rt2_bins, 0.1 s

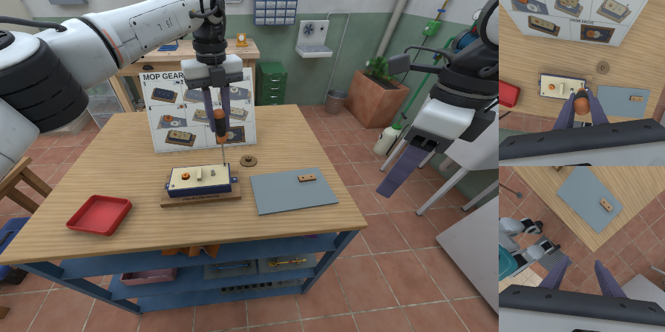R 410 -271 1089, 0 0 -100, 72 -70 0, 64. L 607 101 1080, 0 0 -100, 43 -90 0, 29. Camera 151 2 1371, 71 2 -70, 3 -100 0

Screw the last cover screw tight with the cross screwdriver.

0 128 128 128 128 128 128 127 128 128 128 128 129 105 255
